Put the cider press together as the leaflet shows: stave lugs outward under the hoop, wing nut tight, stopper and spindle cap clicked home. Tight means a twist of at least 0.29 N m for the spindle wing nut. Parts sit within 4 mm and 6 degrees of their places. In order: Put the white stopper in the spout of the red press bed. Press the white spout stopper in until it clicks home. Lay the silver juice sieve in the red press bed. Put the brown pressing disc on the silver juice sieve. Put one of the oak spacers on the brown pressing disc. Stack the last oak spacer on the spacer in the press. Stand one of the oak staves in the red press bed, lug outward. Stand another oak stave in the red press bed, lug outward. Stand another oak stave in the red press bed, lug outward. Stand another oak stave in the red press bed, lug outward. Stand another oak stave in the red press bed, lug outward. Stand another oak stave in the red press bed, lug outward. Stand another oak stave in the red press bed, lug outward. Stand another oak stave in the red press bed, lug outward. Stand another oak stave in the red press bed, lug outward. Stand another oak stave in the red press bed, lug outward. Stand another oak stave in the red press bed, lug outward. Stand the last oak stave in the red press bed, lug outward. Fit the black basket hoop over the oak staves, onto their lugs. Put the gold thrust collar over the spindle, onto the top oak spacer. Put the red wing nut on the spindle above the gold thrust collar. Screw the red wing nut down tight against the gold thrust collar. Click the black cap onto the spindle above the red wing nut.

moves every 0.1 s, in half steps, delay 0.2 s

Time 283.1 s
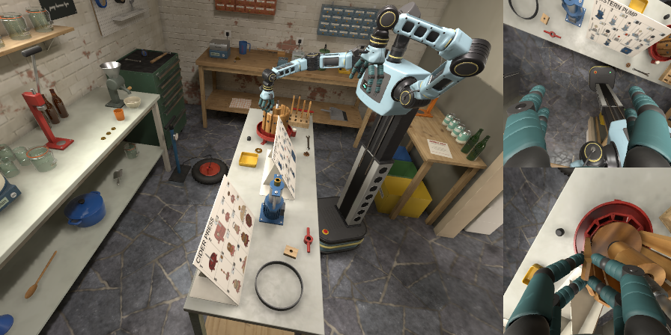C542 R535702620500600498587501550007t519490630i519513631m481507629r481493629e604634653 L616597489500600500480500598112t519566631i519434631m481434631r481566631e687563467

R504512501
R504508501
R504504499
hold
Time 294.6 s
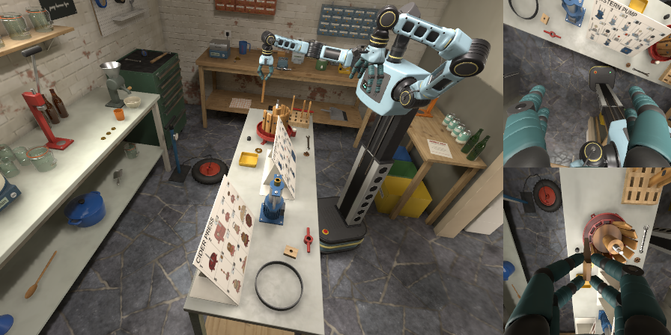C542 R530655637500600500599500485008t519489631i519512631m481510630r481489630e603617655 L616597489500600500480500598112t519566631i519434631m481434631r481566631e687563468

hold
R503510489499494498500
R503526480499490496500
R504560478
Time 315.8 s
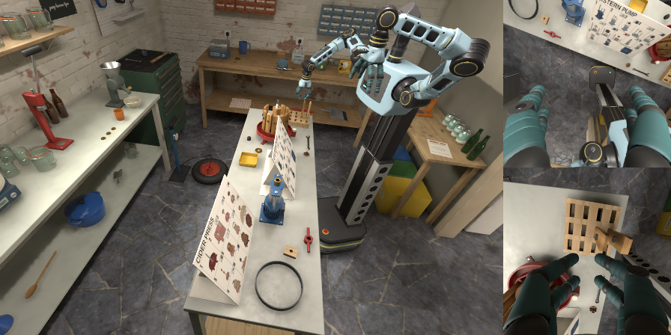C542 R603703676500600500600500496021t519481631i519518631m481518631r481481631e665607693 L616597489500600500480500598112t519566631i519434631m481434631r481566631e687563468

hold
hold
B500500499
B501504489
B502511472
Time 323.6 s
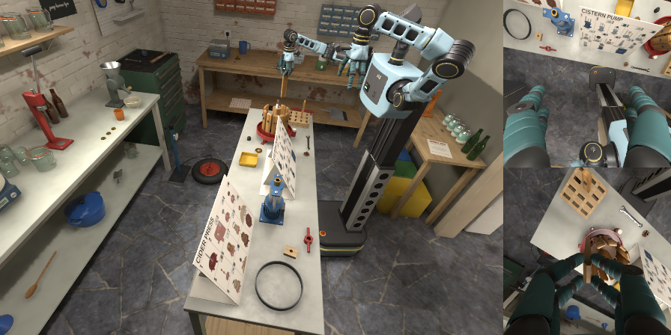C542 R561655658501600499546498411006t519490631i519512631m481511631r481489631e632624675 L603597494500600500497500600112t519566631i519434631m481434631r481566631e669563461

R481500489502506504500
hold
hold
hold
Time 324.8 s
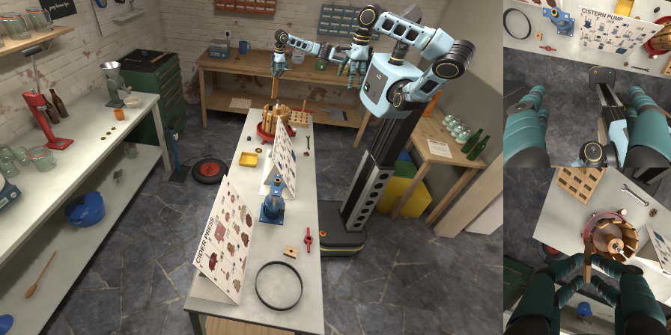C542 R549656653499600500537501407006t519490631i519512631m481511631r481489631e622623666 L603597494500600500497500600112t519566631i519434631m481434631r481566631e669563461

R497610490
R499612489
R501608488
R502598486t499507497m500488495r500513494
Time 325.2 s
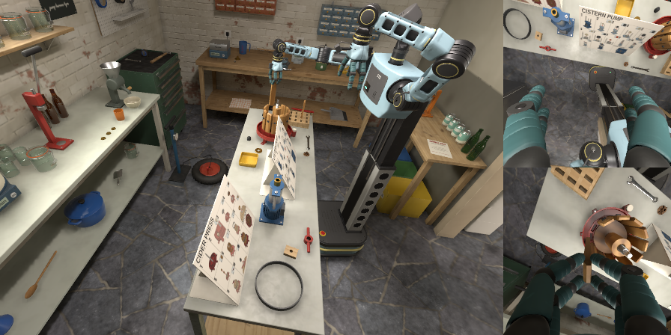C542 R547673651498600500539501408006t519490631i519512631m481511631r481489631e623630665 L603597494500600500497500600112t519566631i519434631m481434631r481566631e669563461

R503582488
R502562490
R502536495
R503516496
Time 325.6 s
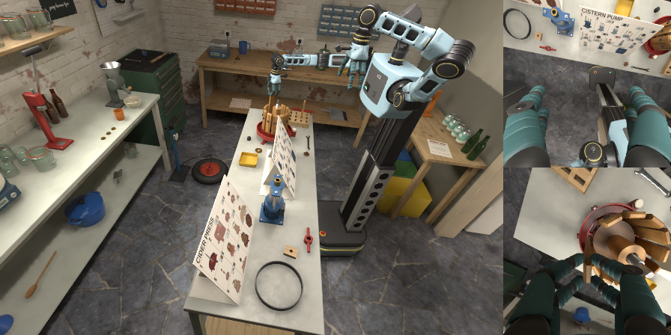C542 R547689649498600500539501408006t519489631i519512631m481511631r481489631e623635664 L603597494500600500497500600112t519566631i519434631m481434631r481566631e669563461

hold
hold
hold
hold
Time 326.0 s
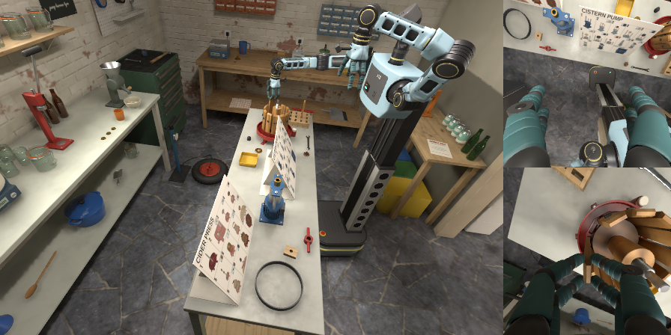C542 R547694648498600500539501408006t519489631i519512631m481511631r481489631e623636663 L603597494500600500497500600112t519566631i519434631m481434631r481566631e669563461

hold
R504500498
R503504496
R504508494
R505510491498500501500
R505510493
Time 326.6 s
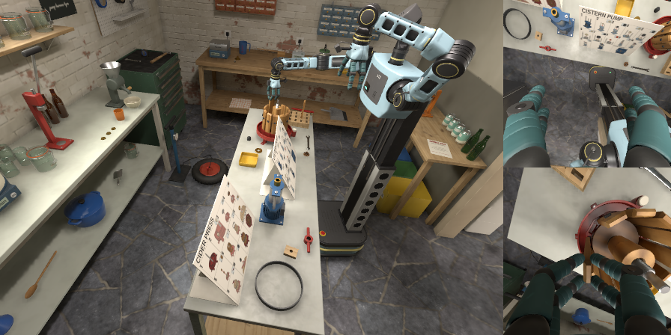C542 R547694648498600500539501408006t519489631i519512631m481511631r481489631e623636663 L603597494500600500497500600112t519566631i519434631m481434631r481566631e669563461

R505510496
R504510498
R502512499
R502512499
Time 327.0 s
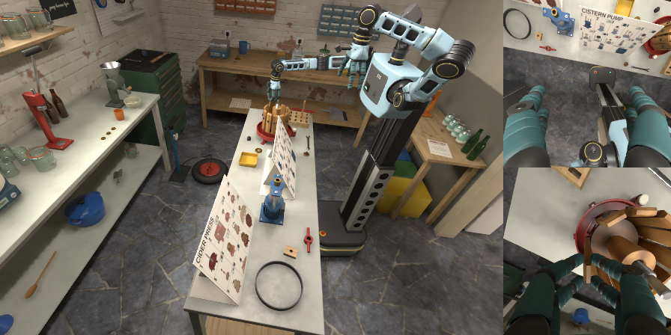C542 R547696647497600500539501408006t519489631i519512631m481511631r481489631e624637663 L603597494500600500497500600112t519566631i519434631m481434631r481566631e669563461

R502512499
R504512498
R504512498
R504512500
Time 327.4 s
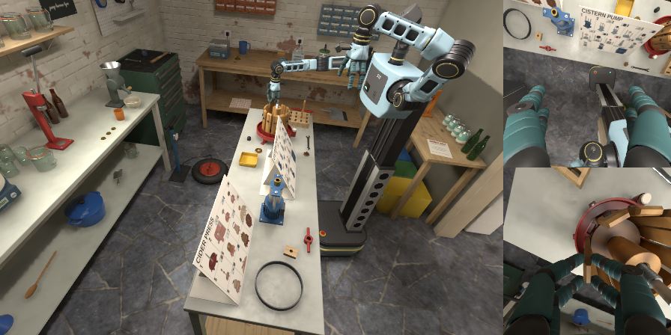C542 R547699647497600500539501408006t519489631i519512631m481511631r481489631e624638663 L603597494500600500497500600112t519566631i519434631m481434631r481566631e669563461

R503512501
R502512499
R502510499
R504510498
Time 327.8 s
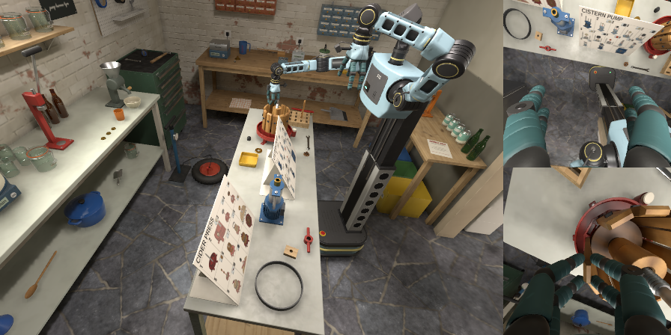C542 R547701647497600500539501408006t519489631i519512631m481511631r481489631e624639662 L603597494500600500497500600112t519566631i519434631m481434631r481566631e669563461

R504510498
R502512499
R502512499
R503510501
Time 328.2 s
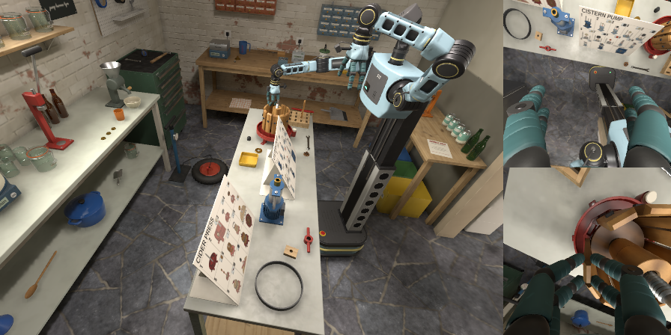C542 R547704647497600500539501408006t519489631i519512631m481511631r481489631e624640662 L603597494500600500497500600112t519566631i519434631m481434631r481566631e669563461

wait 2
Rt500506498i500491496m500491497r500510495
Rt500502500i500497499m500497499r500504499
Rt500499500i500501500m500501500r500499500
Rt500497500i500503500m500503500r500497500
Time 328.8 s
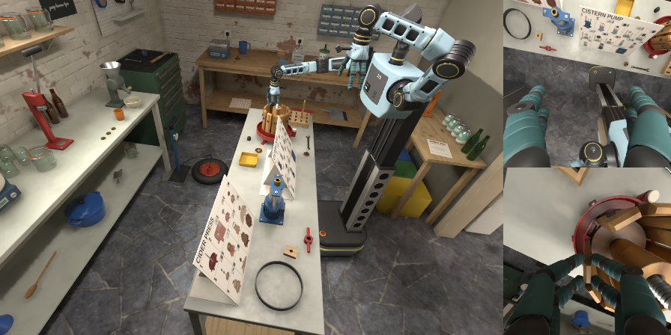C542 R547705647497600500539501408007t519489631i519512631m481512631r481489631e623641661 L603597494500600500497500600112t519566631i519434631m481434631r481566631e669563461

Rt500495500i500505500m500505500r500495500
Rt500493500i500506500m500506500r500494500
Rt500495500i500504500m500504500
Rr500498500
R504494498
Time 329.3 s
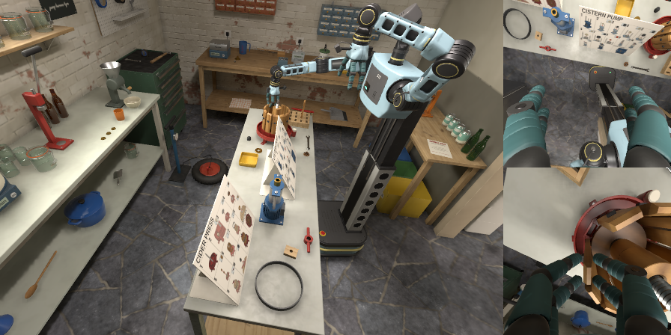C542 R547706647497600500539501408017t519484631i519517631m481517631r481484631e623641661 L603597494500600500497500600112t519566631i519434631m481434631r481566631e669563461

R504474498500498500500
R502448499500496500500
R503426501500490500500
R511416504500484500500
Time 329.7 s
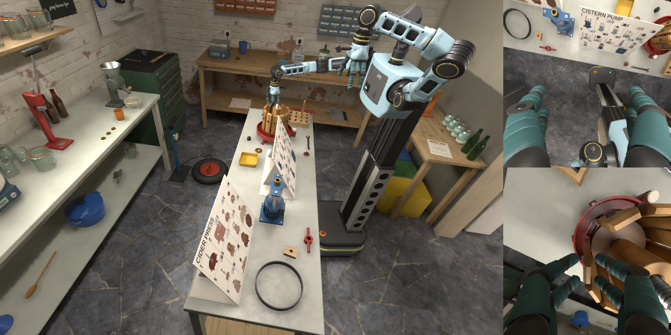C542 R547703647497600500539501408022t519481631i519519631m481518631r481482631e624639662 L603597494500600500497500600112t519566631i519434631m481434631r481566631e669563461

R537424517501474497500
R569440536501468497500
R605460556501460497500
R631476572499458498500
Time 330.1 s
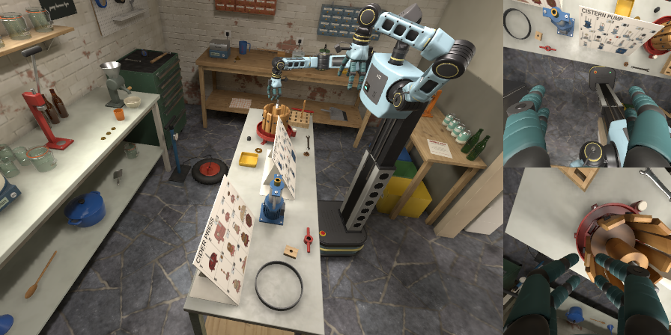C542 R550690649497600500549501413022t519481631i519519631m481519631r481482631e628635669 L603597494500600500497500600112t519566631i519434631m481434631r481566631e669563461

R646488580499456498500
R649494581500456496500
R650500580500456496500
R649506577500456496500
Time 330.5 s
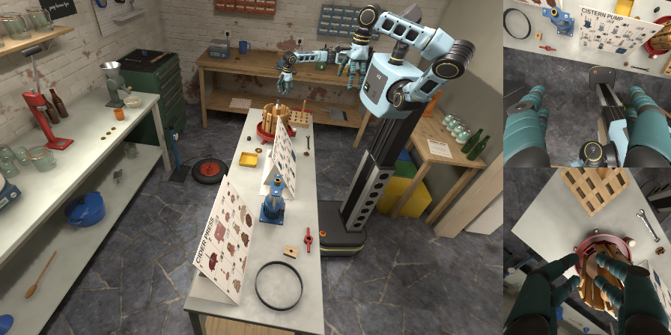C542 R569686659497600500567502426022t519481631i519519631m481519631r481482631e644630681 L603597494500600500497500600112t519566631i519434631m481434631r481566631e669563461

R646520576500452496500
R640538572500450496500
R616566559500450496500e573446495
R585588543501454497500
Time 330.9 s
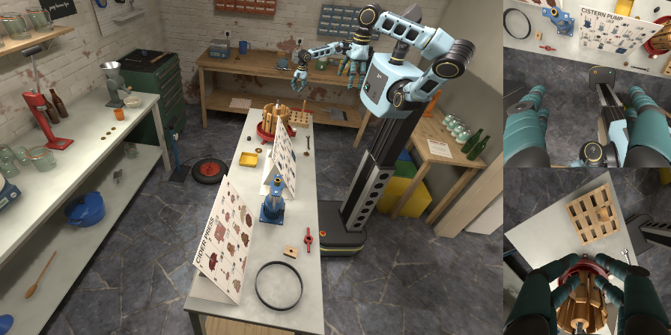C542 R594687674498600500585502447022t519481631i519519631m481519631r481482631e669615689 L603597494500600500497500600112t519566631i519434631m481434631r481566631e669563461

R548590526501462497500
R523576511501474497500
R508546503500486500500
hold
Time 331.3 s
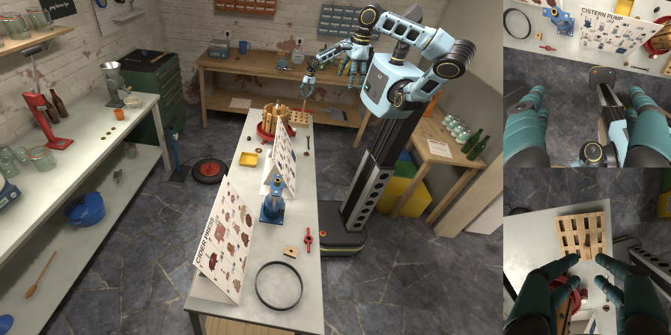C542 R611702683500600500597500476022t519481631i519519631m481519631r481482631e677609688 L603597494500600500497500600112t519566631i519434631m481434631r481566631e669563461

R504502498
hold
hold
hold
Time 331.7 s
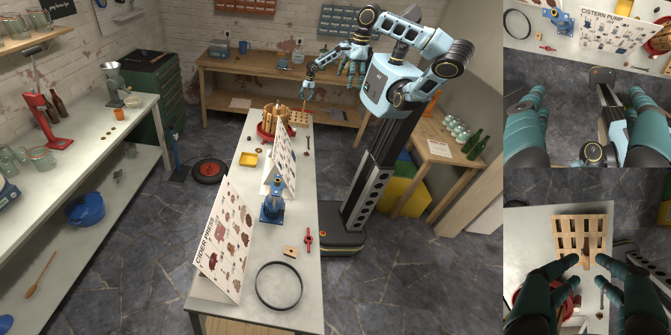C542 R612707683500600500598500480022t519481631i519519631m481519631r481482631e676610688 L603597494500600500497500600112t519566631i519434631m481434631r481566631e669563461

hold
hold
hold
R501514497
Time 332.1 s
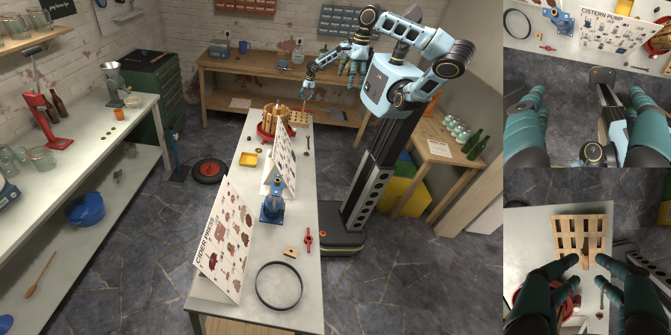C542 R612707683500600500598500480022t519481631i519519631m481519631r481482631e676610688 L603597494500600500497500600112t519566631i519434631m481434631r481566631e669563461

R501528497502500499500
R499540498
R497540499
R499526498
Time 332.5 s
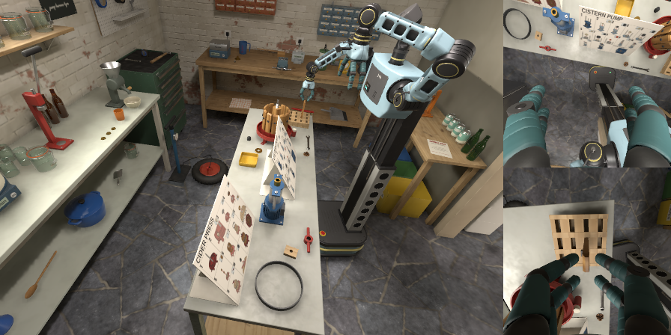C542 R612710683500600500598500480022t519481631i519519631m481519631r481482631e674612689 L603597494500600500497500600112t519566631i519434631m481434631r481566631e669563461

R501512497
hold
hold
hold
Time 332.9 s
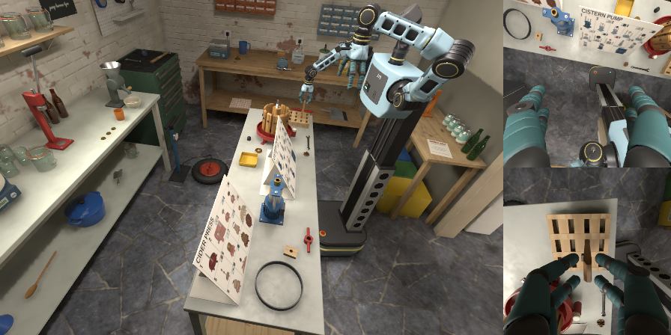C542 R611715683500600500598500480022t519481631i519519631m481519631r481482631e672614689 L603597494500600500497500600112t519566631i519434631m481434631r481566631e669563461

R502498499t500505500i500495500m500495500r500506500
hold
Rt500505500m500495500
Rt500505500i500495500m500495500r500506500
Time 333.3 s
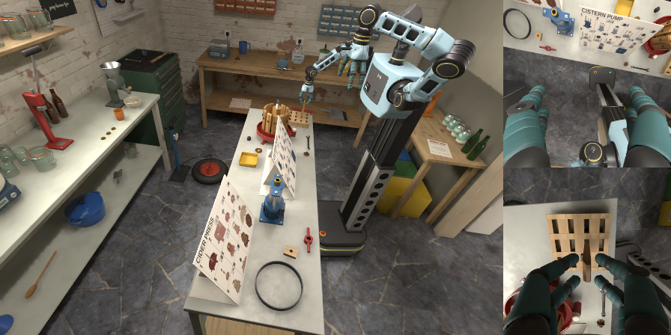C542 R611714683500600501598500480020t519482631i519518631m481518631r481483631e672614689 L603597494500600500497500600112t519566631i519434631m481434631r481566631e669563461

Rt500505500i500495500m500495500r500506500
Rt500505500i500495500m500499500r500501500
Rt500503499i500496499m500495498r500505498
Rt500505497i500491496m500489495r500510495
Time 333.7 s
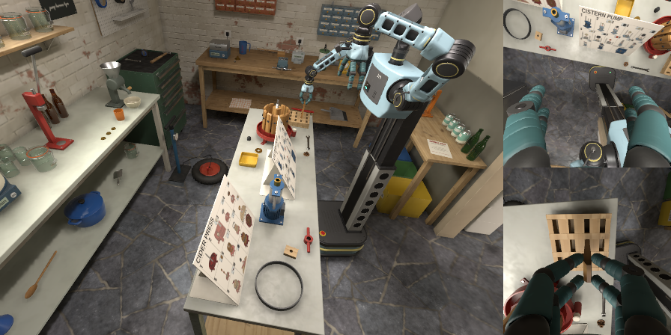C542 R611714683500600500598500480009t519488632i519513632m481513632r481488632e672614689 L603597494500600500497500600112t519566631i519434631m481434631r481566631e669563461

Rt500508495i500486493m500485493r500515493
Rr500514494
R504494498i500488494r500513494
R504478498
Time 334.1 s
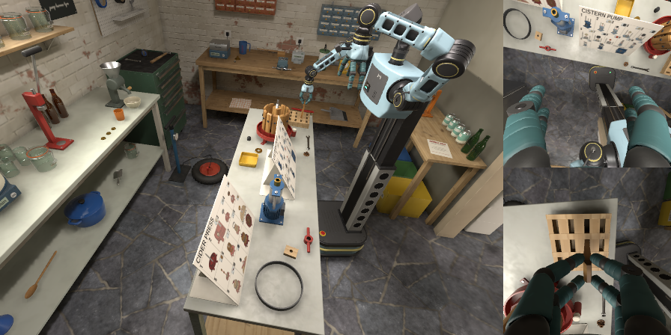C542 R611715683500600500598500480007t519489631i519512631m481512631r481489631e672614689 L603597494500600500497500600112t519566631i519434631m481434631r481566631e669563461

R501458497500502500500
R489436492500510500500
R474420484500522500500
R448410467500546500500
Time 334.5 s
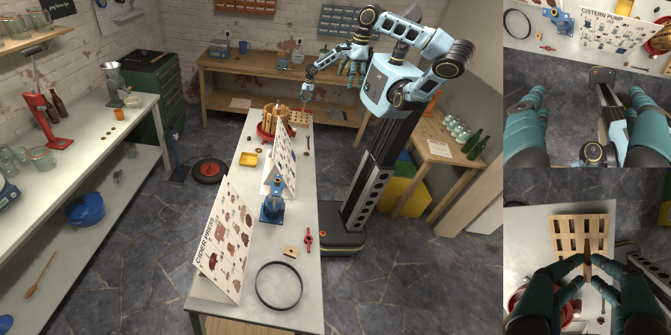C542 R610709683500600500598500478007t519489630i519512630m481512631r481489631e674612689 L603597494500600500497500600112t519566631i519434631m481434631r481566631e669563461

R426406454500566500500
R408402443500580500500
R399402440500586500500
R399400438500588500500
